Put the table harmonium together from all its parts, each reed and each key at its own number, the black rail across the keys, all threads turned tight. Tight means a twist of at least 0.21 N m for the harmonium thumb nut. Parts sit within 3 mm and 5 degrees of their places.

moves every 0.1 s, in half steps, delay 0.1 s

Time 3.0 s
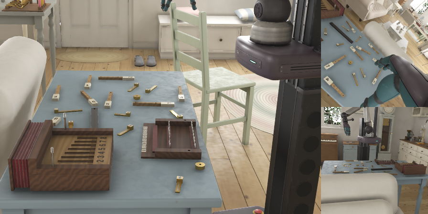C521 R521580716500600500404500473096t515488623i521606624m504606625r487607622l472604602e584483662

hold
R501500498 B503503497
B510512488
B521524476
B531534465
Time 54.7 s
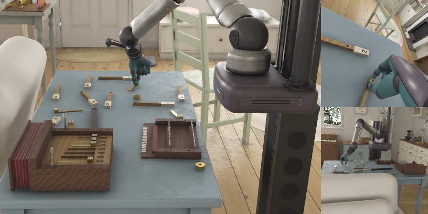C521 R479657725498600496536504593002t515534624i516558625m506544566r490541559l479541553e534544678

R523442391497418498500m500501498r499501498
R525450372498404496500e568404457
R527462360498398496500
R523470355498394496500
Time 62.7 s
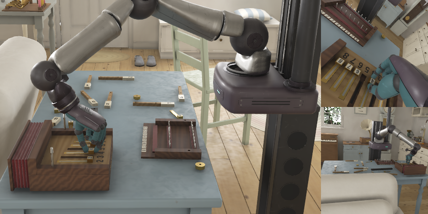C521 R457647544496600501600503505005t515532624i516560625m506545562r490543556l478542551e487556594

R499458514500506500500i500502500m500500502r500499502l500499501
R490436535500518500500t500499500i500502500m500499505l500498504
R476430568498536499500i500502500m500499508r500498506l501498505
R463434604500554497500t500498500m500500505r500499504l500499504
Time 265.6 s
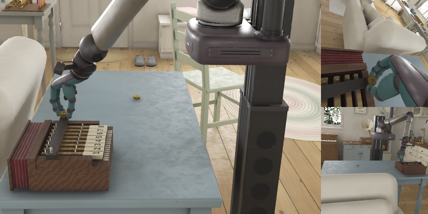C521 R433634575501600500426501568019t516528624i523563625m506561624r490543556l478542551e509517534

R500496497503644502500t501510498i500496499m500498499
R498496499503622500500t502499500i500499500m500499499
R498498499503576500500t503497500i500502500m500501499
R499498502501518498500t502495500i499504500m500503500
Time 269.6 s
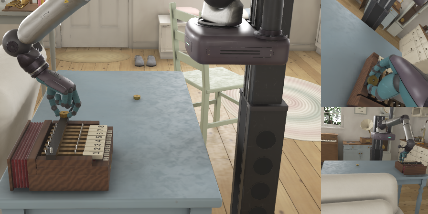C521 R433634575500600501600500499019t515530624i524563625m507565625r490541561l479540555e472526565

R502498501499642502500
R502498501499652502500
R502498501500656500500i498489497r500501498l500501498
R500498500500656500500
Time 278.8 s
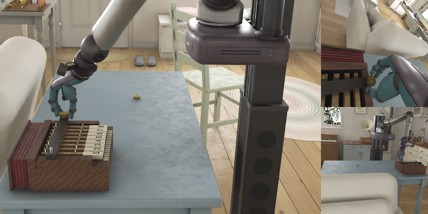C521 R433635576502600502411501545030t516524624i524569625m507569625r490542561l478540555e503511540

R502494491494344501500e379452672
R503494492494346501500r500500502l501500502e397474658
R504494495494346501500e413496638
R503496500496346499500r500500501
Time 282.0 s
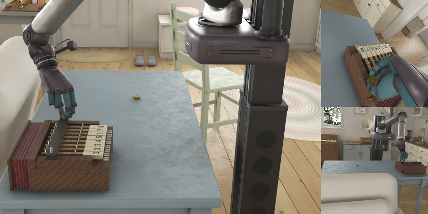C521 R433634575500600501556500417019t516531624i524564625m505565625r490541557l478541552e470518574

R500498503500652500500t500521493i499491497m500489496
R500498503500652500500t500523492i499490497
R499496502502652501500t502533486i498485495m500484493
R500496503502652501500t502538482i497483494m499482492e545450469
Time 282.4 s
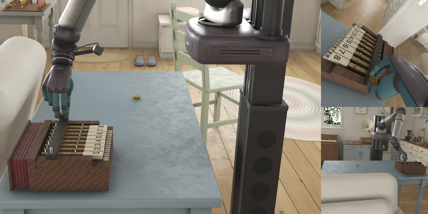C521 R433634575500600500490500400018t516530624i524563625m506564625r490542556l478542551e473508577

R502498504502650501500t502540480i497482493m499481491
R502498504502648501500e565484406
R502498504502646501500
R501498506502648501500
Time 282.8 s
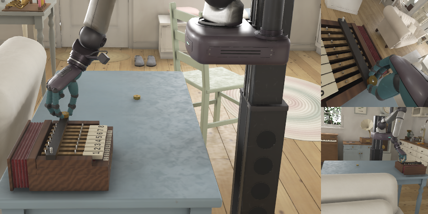C521 R433634574501600500416500445016t514530624i526561624m505563624r490542556l478542551e480501571

R501498506502642501500
R502498504502628501500
R502498504500610503500
R502496504500594503500t506539480
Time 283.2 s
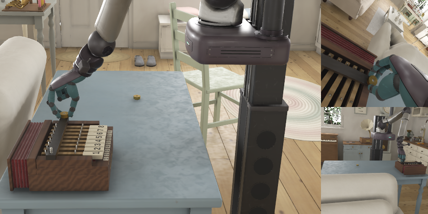C521 R433634574501600500401501516016t513531624i526561624m506563624r490542556l478542551e494504550

R502496504502574501500
R500496503502548501500
hold
Rt508539481i494483493
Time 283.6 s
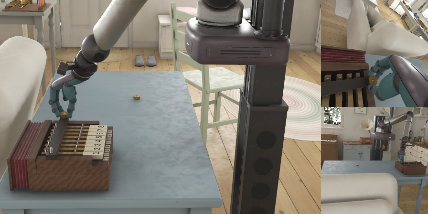C521 R433634574500600499418501557016t513531624i526561624m506563625r490542556l478542551e507514536

hold
hold
hold
R502498507503514500500
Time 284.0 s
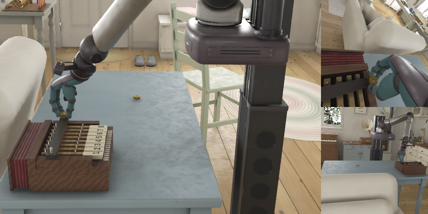C521 R433634574500600499420500561016t512531624i524562625m505563625r490542556l478542551e509516534

R502498507503528500500t509539480i496481492m500481491e523532477
R502498507503540500500
R501496506503546500500
R502496507503548500500
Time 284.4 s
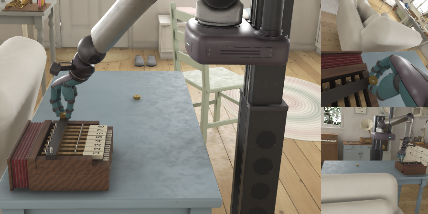C521 R433634574500600499427500569016t513531624i524562625m505563625r490542556l478542551e511519532

R502496507503550500500
R502498507501550498500
R502498507501550498500t510539480
R502496507501550498500
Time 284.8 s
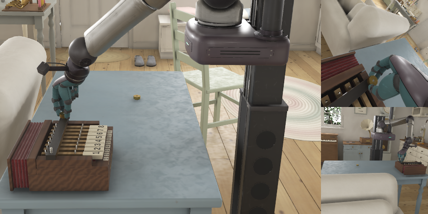C521 R433634574500600500447500585016t512531624i524562625m505563625r490542556l478542551e514525529

R503498505503550500500
R503496505503550500500
R503498505503550500500
R503496505501550498500t512539481
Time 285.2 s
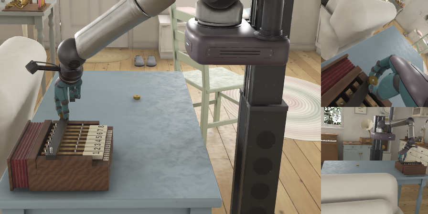C521 R433634574499600500471500596016t512531624i525562625m505564625r490542556l478542551e513531528

R505498507501548498500
R505496507501536498500
Rt514539480i496481492
hold
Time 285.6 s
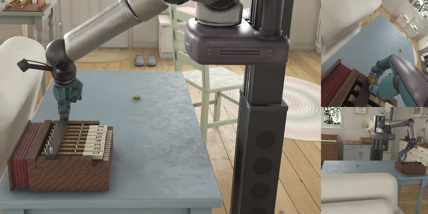C521 R433634574499600500495500600016t510531624i525561625m506564625r490542556l478542551e510534529

hold
Rt515539480i494481492m499480490
hold
R503498502500500500500t516539480
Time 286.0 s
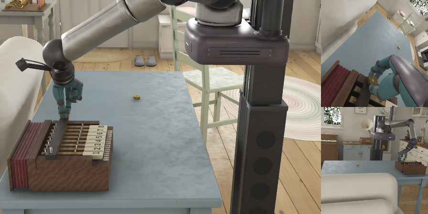C521 R433634574500600500499500600016t511531624i526561624m506564625r490542556l478542551e509534529

hold
hold
hold
R502498501t517540479i498481492
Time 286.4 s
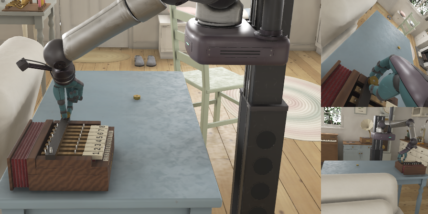C521 R433634574499600500499500600016t510531624i523562625m504564625r490542556l478542551e509534529

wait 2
Ri496480491
Rt516538481
Rt508519494i498491497m501490496
R499496504t501500500i501500500m500500501
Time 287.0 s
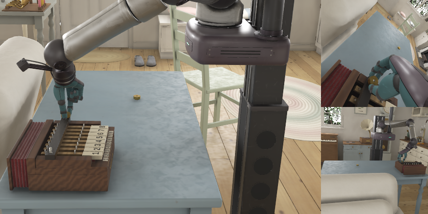C521 R433634574500600500498500600016t512531624i523562625m504564625r490542556l478542551e509534529

Rt500498500i501502500m500502500
R500496503500502500500t500496500i500505500m500504500
R502498504t502493499i500508500m500507499r500499502l500499502
Rt503494500i500507501m501507500r500499504l501498503
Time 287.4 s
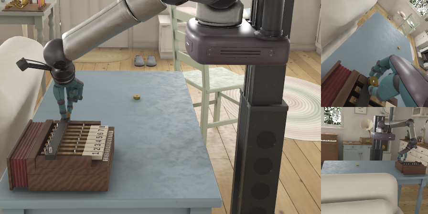C521 R433634574500600500499500600021t511528624i525563625m504566626r490542556l478542551e509534529

Rt503497500i500503500m502502500r501497505l501498505
Ri499500500m502498500r500499506l500500504
R502498501l500500503
R502496501r500501503l500500502
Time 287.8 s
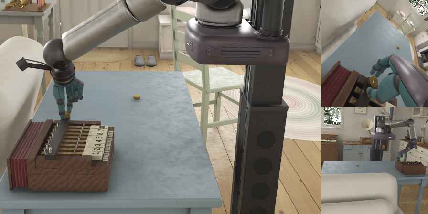C521 R433634575500600500499500600032t514523624i524570625m505571625r490540562l478540556e509534529

R502486501r500500502l500500502
R502472501t501499500i500502500m501502500r500500502
R516464512500484500500l501500501
R535464530500460500500
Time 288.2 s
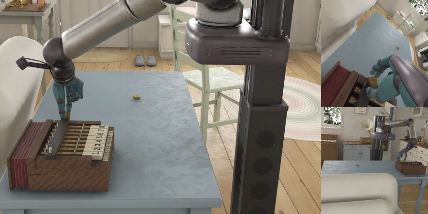C521 R433632575500600500499500600032t515523624i524570625m506570625r490540565l478540558e509533529

R557474550500432500500
R573482566500410500500l500499501
R580490576500398500500
R582494580502390501500
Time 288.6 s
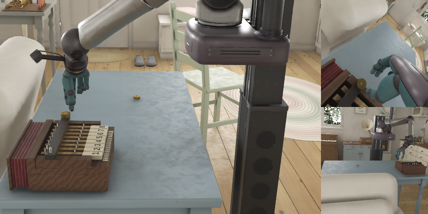C521 R439628580500600500472500596034t515522624i524571625m507572625r490540566l479540559e516524529

R580496582502388501500
R578496582502388501500
R573494581502388501500e374420630
R569494578499386502500e365462628
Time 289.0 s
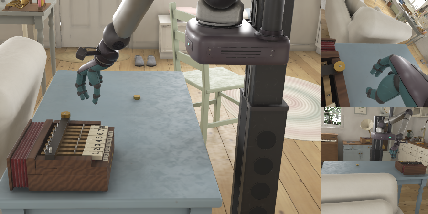C521 R450628591500600500430500571034t515522624i524571625m507572625r490540566l478539560e509505540

R567496574497386500500e363502621
R567500574496386499500e361536620
R565502575496388499500e363560621
R563502581496388499500e372580623
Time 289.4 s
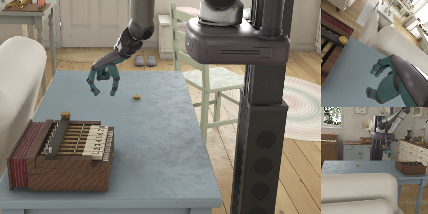C521 R460627605500600502401500512034t515522624i524571625m507572625r490540566l478539560e489501559

R560502586496388499500e383588624
R554502589496388499500e401594618
R550504594498388499500e419594612
R546504596498388499500e434592599
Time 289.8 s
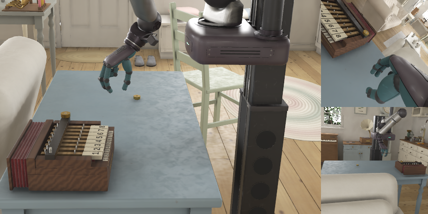C521 R469628617499600501411500455034t515522624i524571625m507572625r490540566l478539560e471513576

R542506598498388499500e447588586
R540506598498388499500
R537508598500388497500
R532510597501388498500
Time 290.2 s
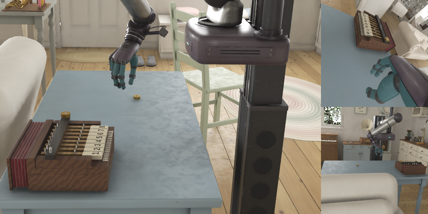C521 R475629631499600500451500413034t515522624i524571625m507572625r490540566l478539560e462526590

R530512598501388498500e483570540
R525512597500388500500e487566533
R522514597500388500500e491566521
R517516598500388500500
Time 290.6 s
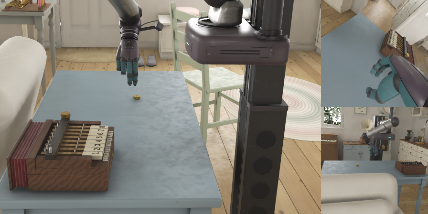C521 R480630645500600500507500400034t515522624i524571625m507572625r490540566l478539560e459537598

R514520598501388498500
R511522598501388498500
R508526599501388498500
R504530601500388500500e502556491
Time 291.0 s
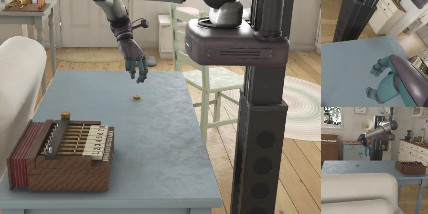C521 R482633660500600500562500421034t515522624i524571625m507572625r490540566l478539560e458545600

R500538600500388500500
R496548602500388500500
R494564595502394501500
R493582586502404501500
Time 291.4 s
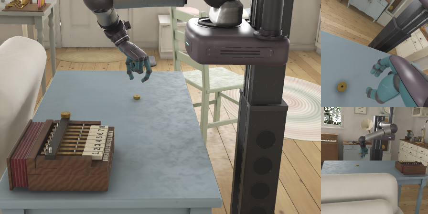C521 R483637673500600499592500462034t515522624i524571625m507572625r490540566l478539560e458554600

R493586566502426501500
R495578542502452501500
R498556522
hold
